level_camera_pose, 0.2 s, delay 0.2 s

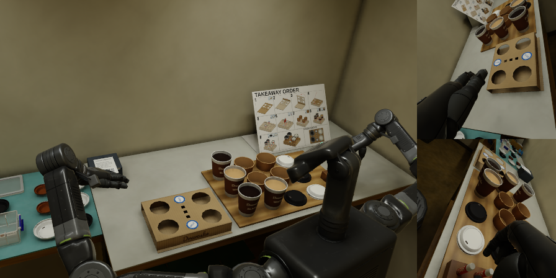R 617 794 1187, 0 100 0, -99 0 -16, 19, tips 15 23 124, 15 70 125, 6 43 74, -10 40 66, -21 39 59. L -257 712 799, 0 100 0, -53 0 -85, 30, tips 56 -104 75, 26 -143 96, 4 -153 102, -18 -145 97, -40 -123 85. Base. Camera 933, 4 51 86, 100 -7 0
R654698547500600500401500484019t500500500i500500500m500500500r500500500l500500500 L436678450500600500447500415030t500500500i500500500m500500500r500500500l500500500 B500500500

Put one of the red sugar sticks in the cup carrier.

R654708546500600500401500484018i499500500r501500500 L436678450500600500447500415029
